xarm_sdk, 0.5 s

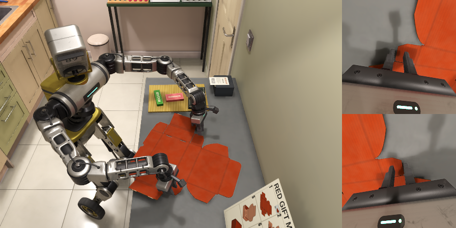R 607 -177 38, 21 11 -97, 1 -99 -11, 24. L 604 184 37, 21 -10 -97, 1 -99 10, 24. Base. Camera 824 -672 1053, -29 64 -71, 91 42 0
right.set_servo_cartesian([606.8, -177.2, 37.7, -173.8, -11.9, -0.7])
right.set_gripper_position(186)
left.set_servo_cartesian([603.7, 184.3, 37.2, 174.0, -11.9, 1.9])
left.set_gripper_position(185)
base.move(0.0, 0.0, 0.0)

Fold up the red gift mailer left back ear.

right.set_servo_cartesian([606.9, -168.8, 15.8, -173.8, -11.8, -0.7])
left.set_servo_cartesian([603.4, 173.5, 15.1, 174.0, -11.9, 1.4])
base.move(-0.1, 0.0, 0.0)
